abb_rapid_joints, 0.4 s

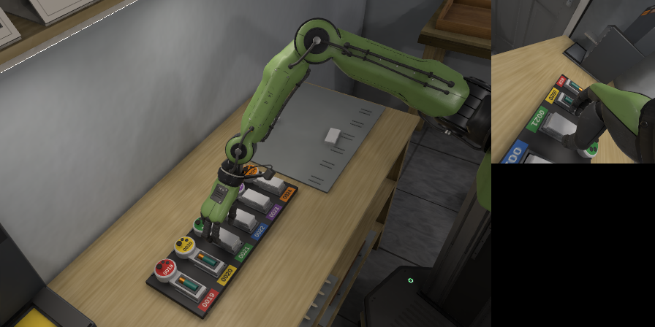R joints -50 126 89 8 112, 536 -441 73, 0 -6 -100, 96 26 -2, 47, tips 14 16 124, 24 77 126, 6 78 125, -10 40 66. Torso joints 585. Base. Camera 852 120 918, -42 -58 -70, -78 62 -5
MoveAbsJ [-49.7,125.9,89.4,8.4,111.8], vmax, fine, tool0;
g_MoveTo 46.6;
Set_thumb [14.4,15.7,124.1];
Set_index [23.7,77.0,125.7];
Set_middle [6.4,77.7,125.0];
Set_ring [-9.8,39.9,65.9];
Set_torso [584.8];
Set_base [0.0,0.0,0.0];

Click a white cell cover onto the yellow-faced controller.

MoveAbsJ [-49.8,125.9,89.5,8.2,111.7], vmax, fine, tool0;
g_MoveTo 46.8;
Set_thumb [14.4,15.2,124.1];
Set_index [23.8,77.1,125.7];
Set_middle [6.5,77.7,124.9];
Set_torso [633.0];
